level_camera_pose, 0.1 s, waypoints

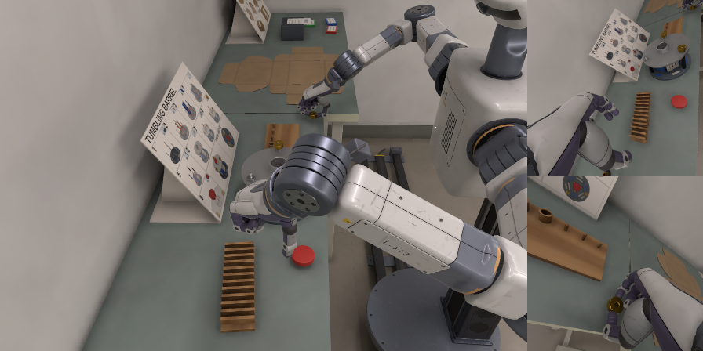R 133 751 1224, 0 100 0, -94 0 35, 12, tips 18 27 107, 17 65 108, 7 44 69, -10 40 61, -21 40 55. L -14 486 441, 1 100 0, 63 0 -77, 63, tips 15 -8 124, 23 -86 126, 6 -85 126, -10 -41 66, -22 -39 59. Base. Camera 771, -3 63 77, 100 5 0
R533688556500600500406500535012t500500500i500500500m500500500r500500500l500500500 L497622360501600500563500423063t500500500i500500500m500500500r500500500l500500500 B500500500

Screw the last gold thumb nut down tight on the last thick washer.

R526673539500600500403500524000t500504498i501493497m500500496r500501496l500500498 L497622360501600500565499424064t500501500m500501500
